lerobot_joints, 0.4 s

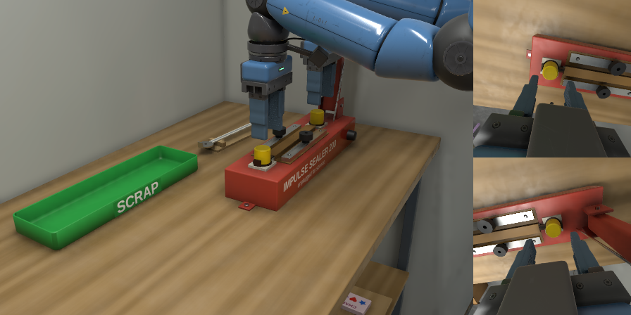R joints -18 19 86 0 -105 17, 524 -72 134, 0 0 -100, 2 -100 0, 60. L joints -6 15 92 0 -107 7, 520 169 135, 0 0 -100, 2 -100 0, 46. Torso joints 801. Camera 122 881 428, 50 -77 -40, -84 -54 -1
{"right_j1.pos": -18.0, "right_j2.pos": 18.6, "right_j3.pos": 86.0, "right_j4.pos": -0.2, "right_j5.pos": -104.9, "right_j6.pos": 17.0, "right_grip.pos": 64, "left_j1.pos": -6.0, "left_j2.pos": 14.7, "left_j3.pos": 91.7, "left_j4.pos": 0.1, "left_j5.pos": -106.6, "left_j6.pos": 7.0, "left_grip.pos": 49, "t1.pos": 801.4}

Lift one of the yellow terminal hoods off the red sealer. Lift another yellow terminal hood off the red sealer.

{"right_j1.pos": -17.3, "right_j2.pos": 18.8, "right_j3.pos": 79.6, "right_j4.pos": -0.2, "right_j5.pos": -98.5, "right_j6.pos": 16.3, "right_grip.pos": 43, "left_j1.pos": -5.4, "left_j2.pos": 14.8, "left_j3.pos": 85.2, "left_j4.pos": -0.1, "left_j5.pos": -100.0, "left_j6.pos": 6.4, "left_grip.pos": 45, "t1.pos": 801.5}
